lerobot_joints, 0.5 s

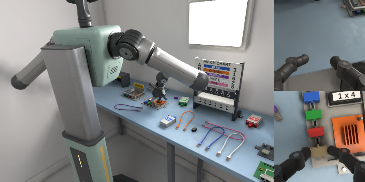R joints 28 55 -52 119 -65 -30 147, 416 -170 40, 19 33 -93, 94 -32 8, 24, tips 0 -22 145, 23 91 138, 0 20 147, -23 91 138. L joints -47 37 58 125 -72 1 137, 345 441 168, 61 -35 -71, -50 -86 0, 34, tips 0 27 145, 23 -96 135, 0 -25 147, -23 -100 131. Torso joints 841. Base. Camera -632 -690 660, 77 49 -40, 50 -86 -9
{"right_j1.pos": 28.5, "right_j2.pos": 54.8, "right_j3.pos": -52.3, "right_j4.pos": 118.8, "right_j5.pos": -64.6, "right_j6.pos": -29.6, "right_j7.pos": 146.7, "right_grip.pos": 19, "right_thumb_x.pos": 0.0, "right_thumb_y.pos": -22.1, "right_thumb_z.pos": 144.5, "right_index_x.pos": 23.0, "right_index_y.pos": 91.1, "right_index_z.pos": 138.1, "right_middle_x.pos": 0.0, "right_middle_y.pos": 20.0, "right_middle_z.pos": 146.5, "right_ring_x.pos": -23.0, "right_ring_y.pos": 91.2, "right_ring_z.pos": 138.5, "left_j1.pos": -47.2, "left_j2.pos": 37.2, "left_j3.pos": 57.5, "left_j4.pos": 125.3, "left_j5.pos": -71.7, "left_j6.pos": 0.6, "left_j7.pos": 137.3, "left_grip.pos": 27, "left_thumb_x.pos": 0.0, "left_thumb_y.pos": 26.7, "left_thumb_z.pos": 145.1, "left_index_x.pos": 23.0, "left_index_y.pos": -96.2, "left_index_z.pos": 134.6, "left_middle_x.pos": 0.0, "left_middle_y.pos": -24.8, "left_middle_z.pos": 146.8, "left_ring_x.pos": -23.0, "left_ring_y.pos": -100.4, "left_ring_z.pos": 131.2, "t1.pos": 840.8, "forward.pos": 0.0, "left.pos": 0.0, "turn_left.pos": 0.0}

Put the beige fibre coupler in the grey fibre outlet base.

{"right_j1.pos": 27.8, "right_j2.pos": 54.3, "right_j3.pos": -52.7, "right_j4.pos": 117.4, "right_j5.pos": -63.6, "right_j6.pos": -29.6, "right_j7.pos": 145.2, "right_grip.pos": 7, "right_thumb_x.pos": 0.0, "right_thumb_y.pos": -18.7, "right_thumb_z.pos": 143.7, "right_index_x.pos": 23.0, "right_index_y.pos": 91.7, "right_index_z.pos": 137.4, "right_middle_x.pos": 0.0, "right_middle_y.pos": 14.8, "right_middle_z.pos": 145.2, "right_ring_x.pos": -23.0, "right_ring_y.pos": 94.9, "right_ring_z.pos": 135.0, "left_j1.pos": -47.2, "left_j2.pos": 37.2, "left_j3.pos": 57.5, "left_j4.pos": 125.3, "left_j5.pos": -71.7, "left_j6.pos": 0.6, "left_j7.pos": 137.3, "left_grip.pos": 27, "left_thumb_x.pos": 0.0, "left_thumb_y.pos": 26.9, "left_thumb_z.pos": 145.0, "left_index_x.pos": 23.0, "left_index_y.pos": -100.1, "left_index_z.pos": 130.9, "left_middle_x.pos": 0.0, "left_middle_y.pos": -24.9, "left_middle_z.pos": 146.7, "left_ring_x.pos": -23.0, "left_ring_y.pos": -102.9, "left_ring_z.pos": 128.6, "t1.pos": 840.8, "forward.pos": 0.0, "left.pos": 0.0, "turn_left.pos": 0.0}
